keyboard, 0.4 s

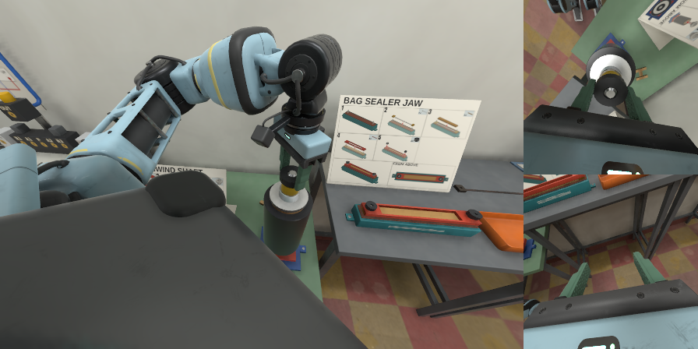R 555 423 -166, 19 57 80, 98 -2 -22, 78. L 66 274 272, 0 100 0, -43 0 90, 53. Base. Head 46 45. Camera 662, 0 71 71, 100 0 0

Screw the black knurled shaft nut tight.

L> s1 e32 x12
